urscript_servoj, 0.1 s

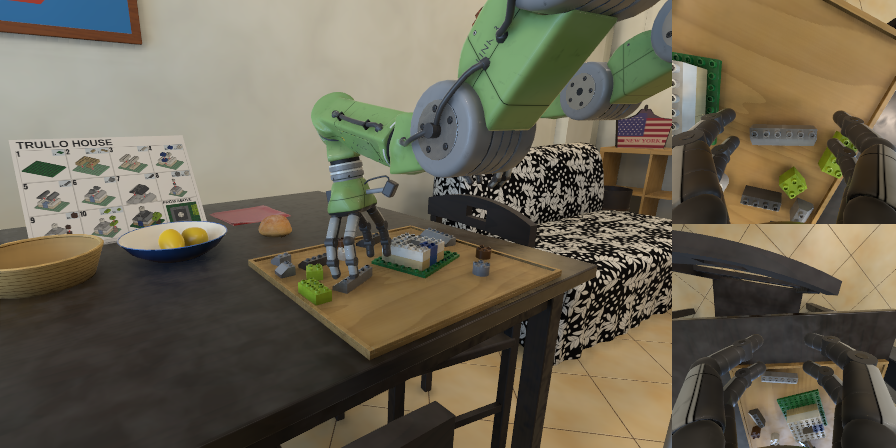R joints 20 -13 66 54 129 136 -70, 476 -339 150, 0 0 -100, -100 2 0, 45, tips 18 -31 147, 18 31 146, -18 30 147, -18 -30 147. L joints -7 -20 46 73 132 140 68, 387 133 58, -19 -8 -98, -39 92 0, 109, tips 19 63 147, 18 -62 146, -18 -62 147, -18 62 147. Torso joints 741. Base. Camera -137 540 303, 80 -54 -26, -56 -83 -1
servoj([0.3410, -0.2349, 1.1505, 0.9446, 2.2491, 2.3676, -1.2134]) # right
rq_move(163) # right
set_thumb([0.018, -0.031, 0.147]) # right
set_index([0.018, 0.031, 0.146]) # right
set_middle([-0.018, 0.030, 0.147]) # right
set_ring([-0.018, -0.030, 0.147]) # right
servoj([-0.1243, -0.3487, 0.8046, 1.2674, 2.3077, 2.4473, 1.1824]) # left
rq_move(35) # left
set_thumb([0.019, 0.063, 0.147]) # left
set_index([0.018, -0.062, 0.146]) # left
set_middle([-0.018, -0.062, 0.147]) # left
set_ring([-0.018, 0.062, 0.147]) # left
set_torso([0.741])
set_base([0.000, 0.000, 0.0000])

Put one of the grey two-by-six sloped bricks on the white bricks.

rq_move(162) # right
set_index([0.018, 0.031, 0.147]) # right
set_ring([-0.018, -0.031, 0.147]) # right
servoj([-0.1241, -0.3270, 0.7538, 1.2665, 2.3463, 2.3915, 1.2163]) # left
rq_move(34) # left
set_thumb([0.018, 0.063, 0.147]) # left
set_index([0.018, -0.063, 0.147]) # left
set_middle([-0.018, -0.063, 0.147]) # left
set_ring([-0.018, 0.063, 0.147]) # left
set_base([0.000, 0.000, 0.0002])
